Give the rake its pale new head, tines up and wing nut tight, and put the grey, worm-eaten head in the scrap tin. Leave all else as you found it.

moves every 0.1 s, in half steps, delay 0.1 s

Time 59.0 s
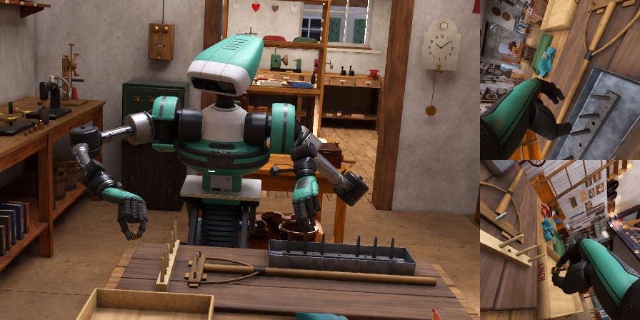C512 R436630629521582447588460473005t514532624i516561625m507544567r490541559l478541554e380593738 L555632675536592485539500592047t515484624i524423626m506423625r490460566l479461560e601626760

L395504481497538501500
L393504481497538501500
L395504481499538502500
L395502481499538502500
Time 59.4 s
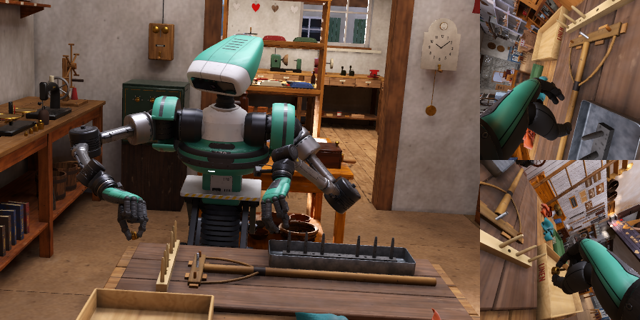C512 R436629629521582447588460473005t514532624i516561625m507544567r490541559l478541554e380593738 L530633670531592474565500576047t515484624i524423626m506423625r490460566l479461560e590630745

L395502481499538502500
L395504481499538502500
L397504482499538502500
L397504482499536502500
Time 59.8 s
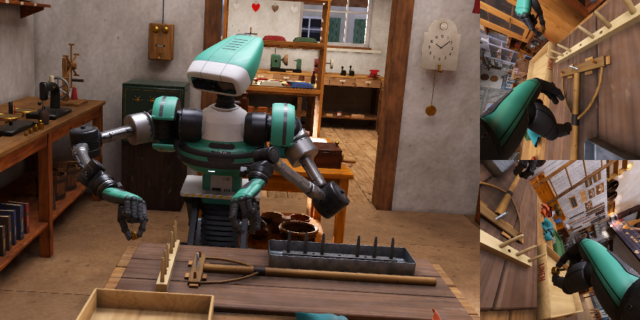C512 R436630629521582447588460473005t514532624i516561625m507544567r490541559l478541554e380593738 L511634666524592468581500559047t515484624i524423626m506423625r490460566l479461560e581631737

L397502482497536501500
L397504482498538499500
L398504480500538500500
L396504479499536502500
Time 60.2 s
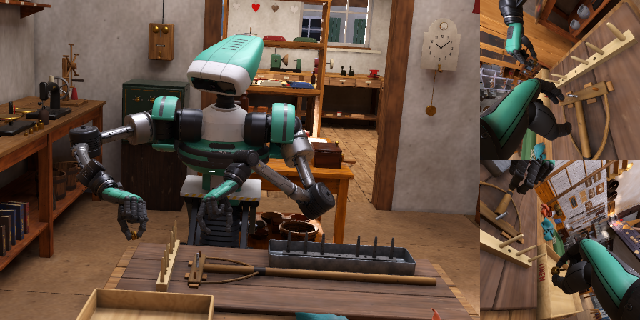C512 R436630629521582447588460473005t514532624i516561625m507544567r490541559l478541554e380593738 L489635662515591462594499535047t515484624i524423626m506423625r490460566l479461560e568629728

L396504479499536502500
L403504483499534502500
L415502485499532502500e450466470
L436502488499524502500e465468476
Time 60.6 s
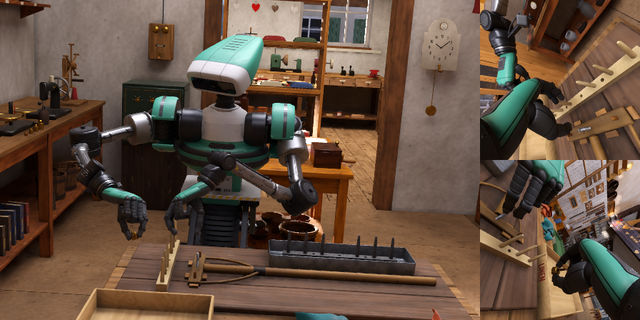C512 R436630629521582447588460473005t514532624i516561625m507544567r490541559l478541554e380593738 L468636658505591460599499510047t515484624i524423626m506423625r490460566l479461560e553625721

L459500489499516502500
L478502495
L492500499
hold
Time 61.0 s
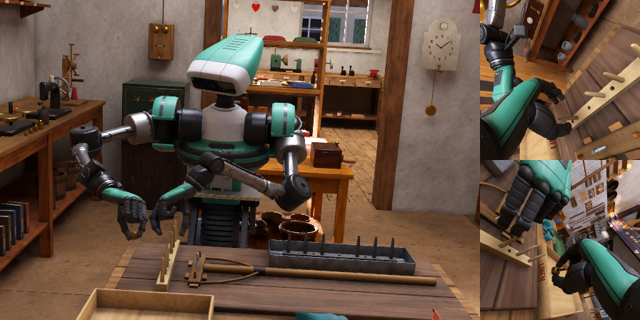C512 R436630629521582447588460473005t514532624i516561625m507544567r490541559l478541554e380593738 L459636656501591459600499500047t515484624i524423626m506423625r490460566l479461560e547620717

hold
L500512500
L499528497
L497550497500502500500
L498564495
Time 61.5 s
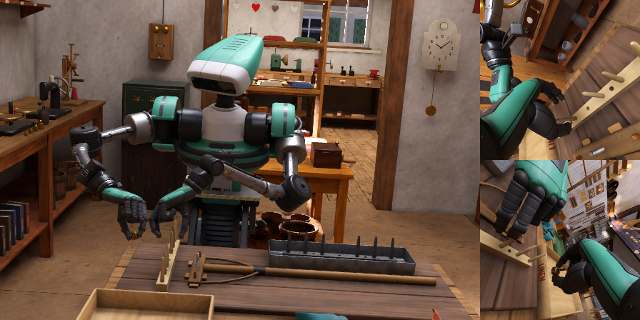C512 R436630629521582447588460473005t514532624i516561625m507544567r490541559l478541554e380593738 L459640656501591459600499500047t515484624i524423626m506423625r490460566l479461560e547622719

L500566496499500502500
L499560497
L498548499
L498538499
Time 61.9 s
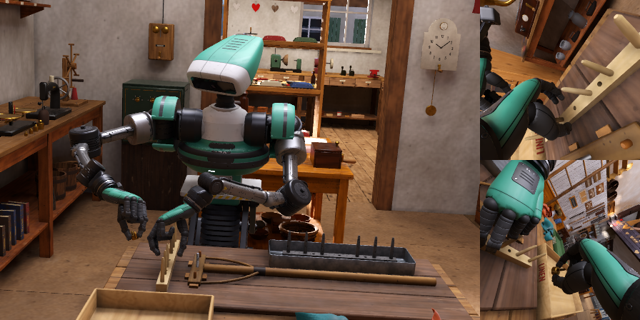C512 R436630629521582447588460473005t514532624i516561625m507544567r490541559l478541554e380593738 L459653655500591459600500500047t515484624i524423626m506423625r490460566l479461560e547627722

L500526500
L500516500
L502508501
hold
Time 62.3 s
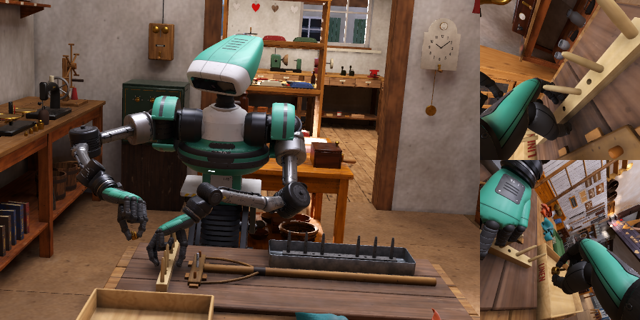C512 R436630629521582447588460473005t514532624i516561625m507544567r490541559l478541554e380593738 L459658654500591459600500500047t515484624i524423626m506423625r490460566l479461560e547628723

hold
L500498500
Lt500497500i500503500m500503500
Lt500491500i500509500m500508500
Lt500488500i500512500m500512500
Lt500488500i500513500m500512500
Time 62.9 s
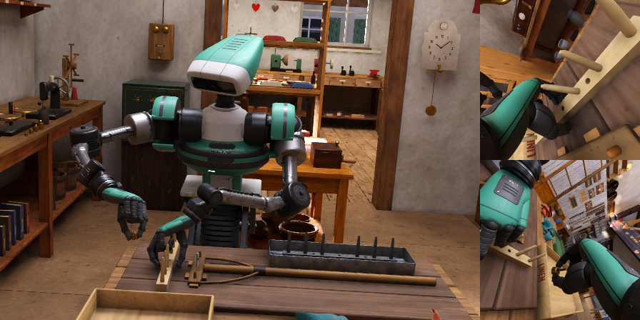C512 R436630629521582447588460473005t514532624i516561625m507544567r490541559l478541554e380593738 L459659654500591459600500500036t515479625i524428626m506428625r490460566l479461560e547628723

Lt500490500i500506500m500507500
Lt500500499i500502499m500500499
Lt502486495i499507497m500505497r500500498l500500499
Lt503474490i498513495m500512494r500500497l500500497
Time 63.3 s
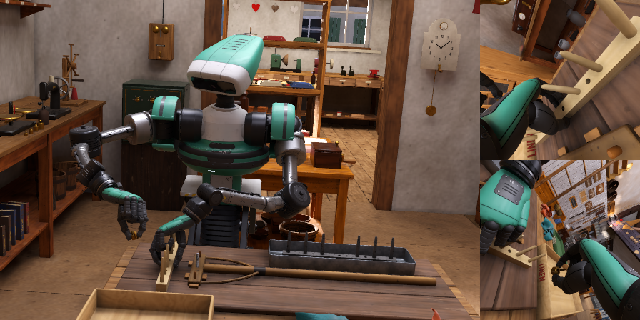C512 R436630629521582447588460473005t514532624i516561625m507544567r490541559l478541554e380593738 L459658654500591459600500500026t515474625i524434626m506434625r490460566l479461560e547628723

Lt504466486i497517494m499516493l501500497
L499494502r500500497
L500486500i498518494r500500497l501499497
L500476500
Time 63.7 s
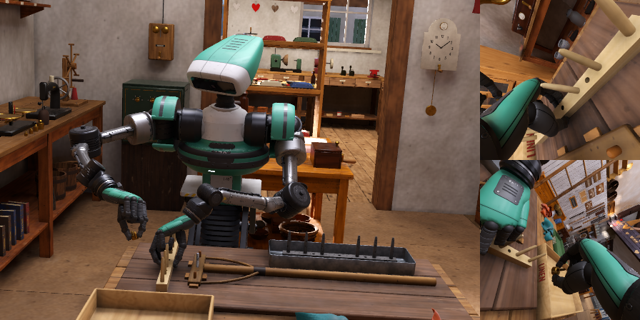C512 R436630629521582447588460473005t514532624i516561625m507544567r490541559l478541554e380593738 L459658655500591459600500500022t515472624i523435625m505435624r490460563l479461557e547628723

L500466500r500500497l500500498
L501454503r500499497l500500498
L502444501502500501500
L510442498
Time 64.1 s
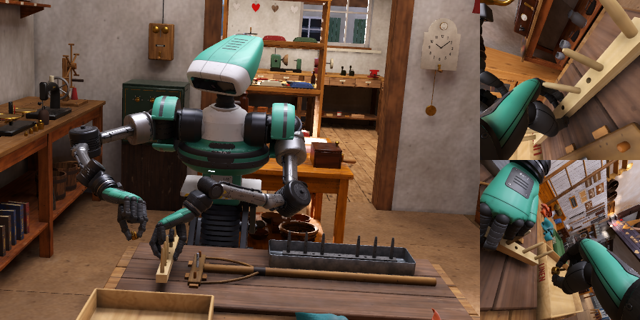C512 R436630629521582447588460473005t514532624i516561625m507544567r490541559l478541554e380593738 L459652654500591459600500500022t515472624i524435625m505435625r490460559l479460554e547626721

L522446494r500499498l500499498
L547464487500502500500
L566484483
L579498477500502500500r500499499l500499499
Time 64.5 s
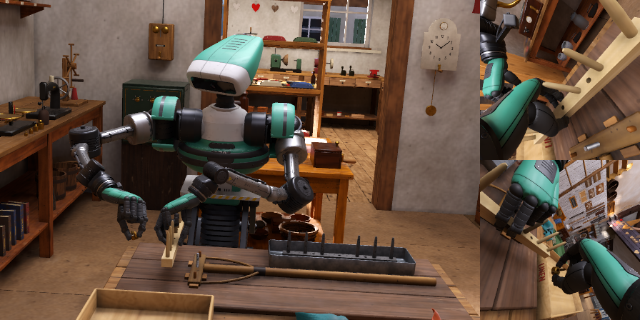C512 R436630629521582447588460473005t514532624i516561625m507544567r490541559l478541554e380593738 L463641653499591459600501499022t515472624i524435625m505435625r490459557l478459552e550623719

L577504478
L552508485500502500500
L525512493
L507508499
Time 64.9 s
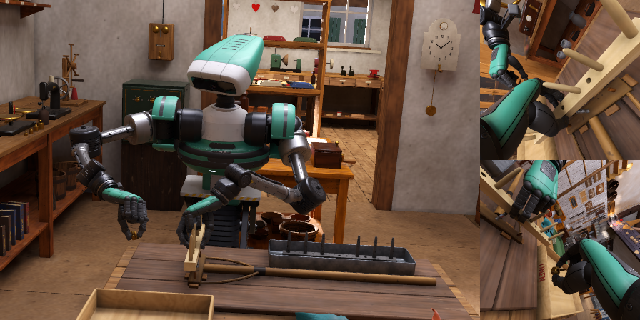C512 R436630629521582447588460473005t514532624i516561625m507544567r490541559l478541554e380593738 L478642649498591459600501498022t515472624i524435625m505435625r490458556l478458551e559623721

hold
hold
hold
L500500500
L500500500502500501500
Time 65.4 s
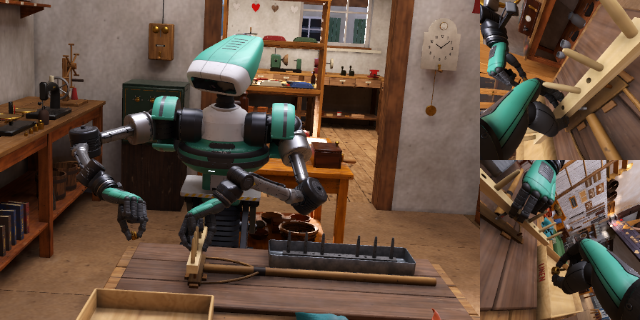C512 R436630629521582447588460473005t514532624i516561625m507544567r490541559l478541554e380593738 L479643649498591459600501498022t515472624i524435625m505435625r490458556l478458551e560624721

L500504500504500500500
L500506500504500500500
L500512500
L502516501502500501500
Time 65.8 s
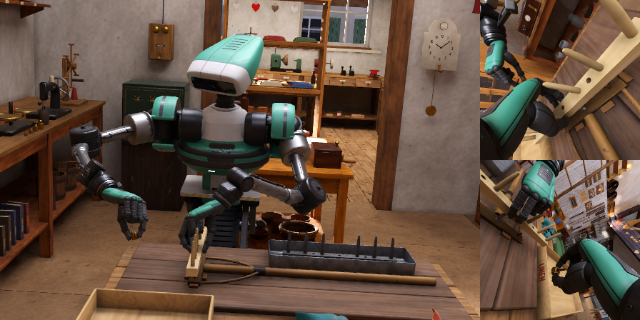C512 R436630629521582447588460473005t514532624i516561625m507544567r490541559l478541554e380593738 L479645649498592461600501498022t515472624i524435625m505435625r490458556l478458551e559624721

L502522501
L502524501
L499522502
L499520502
